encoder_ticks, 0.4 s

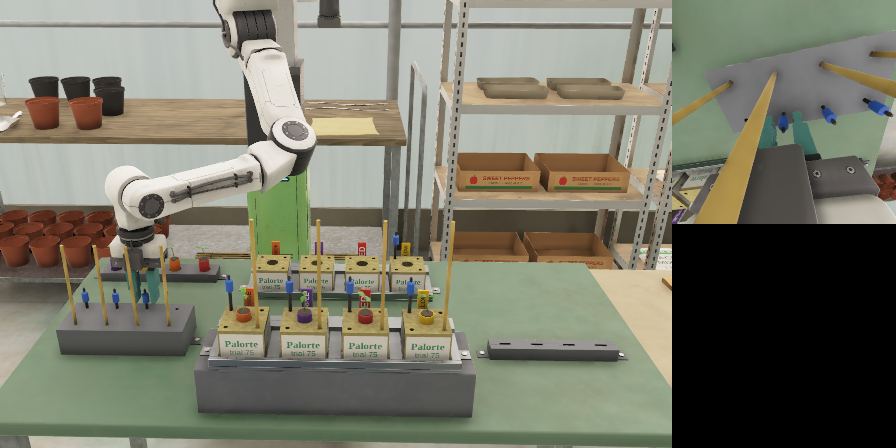R joints -29 59 86 80 -59 -89 -51, 811 -154 86, 0 0 -100, 1 -100 0, 26. Torso joints 584. Base. Camera 1903 263 738, -91 -3 -41, -4 100 0
1722,2722,3024,2961,1375,1037,1466,26,584,0,0,2048

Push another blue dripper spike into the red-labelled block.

1721,2722,3024,2961,1375,1038,1467,8,584,0,0,2048
